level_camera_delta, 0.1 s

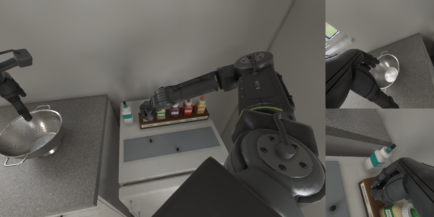R -75 549 450, 0 100 0, -77 0 64, 4, tips 13 30 104, 19 45 105, 5 48 106, -8 35 48, -18 35 43. L -328 244 239, 0 100 0, 67 0 -75, 81, tips 13 10 103, 18 -89 104, 3 -90 105, -11 -90 102, -24 -88 86. Base. Head -42 47. Camera 691, 0 73 68, 100 0 0

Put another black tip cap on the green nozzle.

R540463560500500500496t500511496i499496499m500491496r499501499l500499500 L500500500 B500500500 E500499
